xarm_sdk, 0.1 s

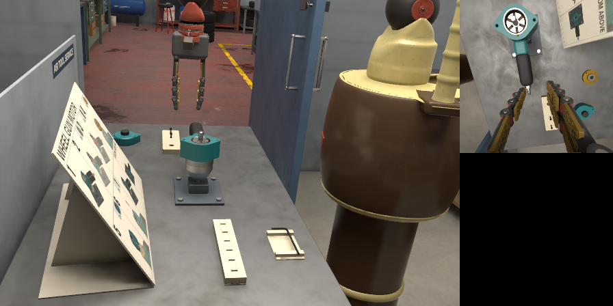R 585 89 198, 0 1 -100, 99 17 0, 45. Base. Camera 365 1201 527, 8 -92 -39, -99 -12 8
arm.set_servo_cartesian([584.9, 88.7, 197.6, 179.8, -0.6, 99.7])
arm.set_gripper_position(288)
base.move(0.0, 0.0, 0.0)

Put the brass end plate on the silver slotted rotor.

arm.set_servo_cartesian([620.1, 52.8, 185.1, 179.4, 0.0, 97.7])
arm.set_gripper_position(309)
base.move(-0.2, 0.0, 0.0)
